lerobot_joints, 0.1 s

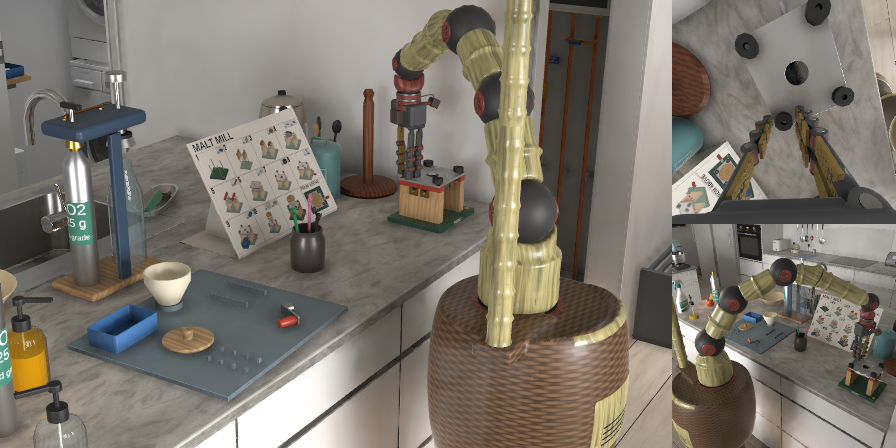R joints 39 32 20 64 0 63 -109, 589 -447 145, -1 0 -100, -94 34 1, 35. Torso joints 254. Base. Camera -794 1714 990, 56 -75 -36, -80 -60 0
{"j1.pos": 38.7, "j2.pos": 32.5, "j3.pos": 20.1, "j4.pos": 64.2, "j5.pos": -0.2, "j6.pos": 63.2, "j7.pos": -108.7, "grip.pos": 27, "t1.pos": 253.8, "forward.pos": 0.0, "left.pos": 0.0, "turn_left.pos": 0.0}

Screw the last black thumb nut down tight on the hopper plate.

{"j1.pos": 38.6, "j2.pos": 32.3, "j3.pos": 20.2, "j4.pos": 64.4, "j5.pos": -0.4, "j6.pos": 63.0, "j7.pos": -138.6, "grip.pos": 15, "t1.pos": 253.8, "forward.pos": 0.0, "left.pos": 0.0, "turn_left.pos": 0.0}
